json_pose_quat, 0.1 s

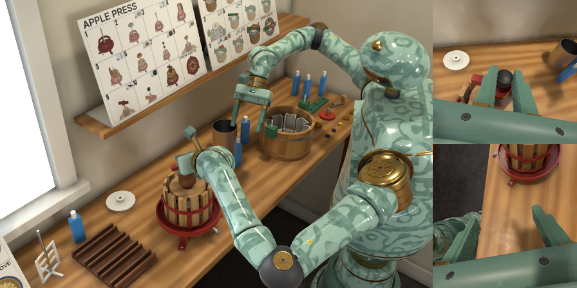R 448 -81 254, 8 60 -80, 99 -14 0, 72. L 568 141 270, 58 -65 -49, -75 -66 0, 21. Base. Camera 225 1094 1057, 21 -78 -59, -96 -27 1
{"right": {"position": [0.448, -0.081, 0.254], "rotation": [0.209, -0.715, -0.622, -0.240], "gripper": 0.072}, "left": {"position": [0.568, 0.141, 0.270], "rotation": [0.205, 0.788, -0.355, 0.460], "gripper": 0.021}, "base": [0.000, 0.000, 0.000]}

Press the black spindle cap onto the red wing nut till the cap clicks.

{"right": {"position": [0.449, -0.081, 0.253]}, "left": {"position": [0.568, 0.142, 0.264], "rotation": [0.204, 0.791, -0.356, 0.453], "gripper": 0.000}}
